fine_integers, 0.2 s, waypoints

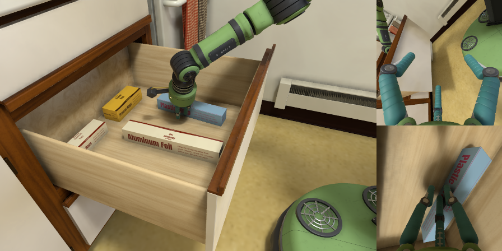R 405 -568 33, -4 -38 -92, 23 -90 36, 23. L 342 53 155, -48 -80 -36, -73 59 -34, 102. Camera 629 80 547, -28 -71 -64, -92 38 -3
40548,-56814,3304,27407,3150,-1240,2300,34153,5330,15489,6613,-19466,9160,10198

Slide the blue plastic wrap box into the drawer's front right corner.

35737,-58237,3404,27123,3215,-3701,2312,34157,5322,15493,6611,-19468,9162,10200
